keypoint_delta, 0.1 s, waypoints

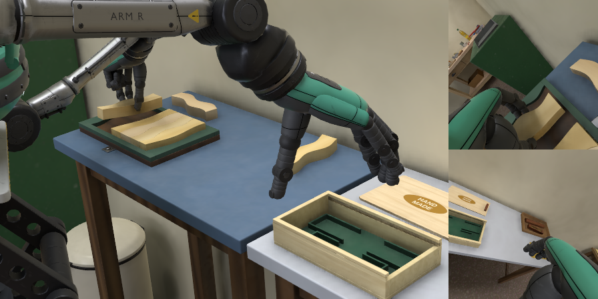R 84 369 719, 0 100 0, 96 0 28, 96, tips 15 -12 123, 21 106 124, 4 106 125, -13 107 122, -28 104 102. L -250 572 1549, -8 100 -4, 56 0 -83, 37, tips 15 -20 124, 24 -72 126, 6 -72 125, -11 -42 56, -22 -42 51. Base. Camera 638, -3 41 91, 100 8 0

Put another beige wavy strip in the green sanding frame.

R500500500 L500504500492500511508500489t501480495i499510497m500511496r500500500l501501501 B500500500
